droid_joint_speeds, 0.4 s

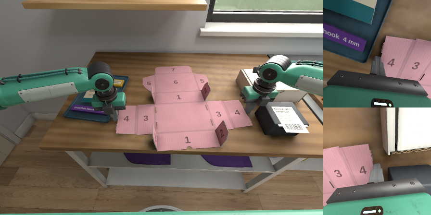R joints 90 64 -100 107 87 -81 39, 549 -373 15, 0 0 -100, 6 -100 0, 0. L joints 83 45 -91 114 83 -87 73, 515 182 14, -1 0 -100, 6 -100 0, 0. Torso joints 506. Base. Head -1 49. Camera 133 -2 514, 66 -1 -75, -1 -100 0

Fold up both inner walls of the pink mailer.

[0.18, -0.05, 0.04, 0.06, 0.14, -0.18, 0.10, 1.00, 0.14, -0.10, 0.12, -0.01, 0.18, -0.16, 0.08, 1.00, -0.008, 0.000, 0.000, 0.000, 0.00, 0.00]
